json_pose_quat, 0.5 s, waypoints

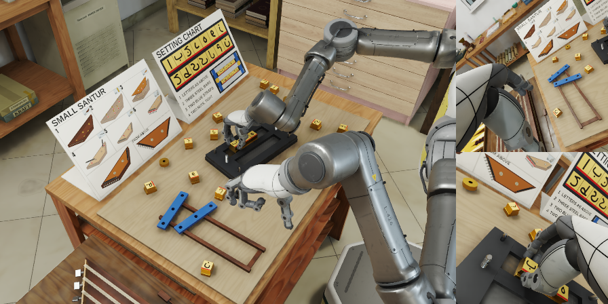R 664 162 881, 0 0 -100, 96 -28 0, 20, tips 16 33 134, 26 69 135, 7 69 135, -11 47 60. L 380 558 1154, 0 0 -100, -100 0 0, 104, tips 9 10 133, 26 -112 135, 6 -113 135, -11 -43 72. Base. Camera 163 1063 1843, 36 -62 -70, -86 -50 0
{"right": {"position": [0.664, 0.162, 0.881], "rotation": [0.000, -0.801, -0.598, -0.003], "gripper": 0.020, "thumb": [0.016, 0.033, 0.134], "index": [0.026, 0.069, 0.135], "middle": [0.007, 0.069, 0.135], "ring": [-0.011, 0.047, 0.060]}, "left": {"position": [0.380, 0.558, 1.154], "rotation": [0.001, 0.707, -0.707, 0.000], "gripper": 0.104, "thumb": [0.009, 0.010, 0.133], "index": [0.026, -0.112, 0.135], "middle": [0.006, -0.113, 0.135], "ring": [-0.011, -0.043, 0.072]}, "base": [0.000, 0.000, 0.000]}

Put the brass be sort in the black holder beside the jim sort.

{"right": {"position": [0.664, 0.162, 0.875], "gripper": 0.005, "thumb": [0.017, 0.053, 0.127], "index": [0.024, 0.059, 0.132], "middle": [0.006, 0.058, 0.131], "ring": [-0.011, 0.046, 0.060]}, "left": {"position": [0.380, 0.557, 1.154]}}
